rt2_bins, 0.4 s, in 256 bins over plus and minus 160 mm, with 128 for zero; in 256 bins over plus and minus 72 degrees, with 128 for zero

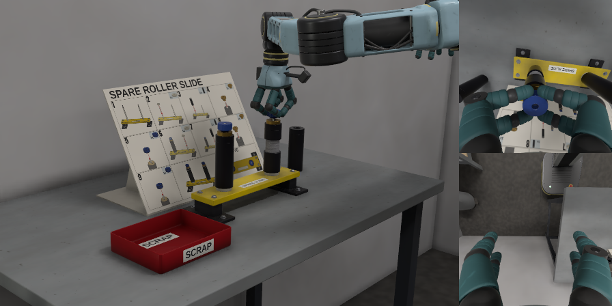R 368 -300 316, 0 0 -100, 0 100 0, 112, tips 19 -66 131, 19 66 131, -19 66 131, -19 -66 131. L 503 261 186, 0 0 -100, -11 99 0, 3, tips 19 10 108, 19 -10 108, -19 -10 108, -19 10 107. Base. Camera -435 1472 523, 64 -72 -27, -74 -67 2

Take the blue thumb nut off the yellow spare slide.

0 128 128 128 128 128 128 0 128 128 128 128 128 128 128 128 128 128 128 128 128 128 131 128 128 151 255 128 128 129 128 127 130 128 128 129 128 129 129 128 128 128
